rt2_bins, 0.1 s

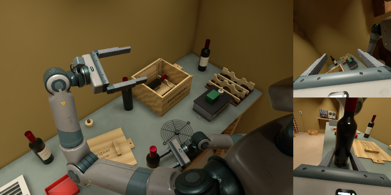R 336 232 55, 3 96 -26, 100 -3 0, 58. L 512 210 528, 3 -99 -14, -96 1 -27, 128. Base. Camera -34 425 989, 61 -29 -73, -45 -90 -2

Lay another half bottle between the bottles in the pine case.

0 129 127 131 128 128 128 158 128 128 128 128 128 128 0 128 128 128
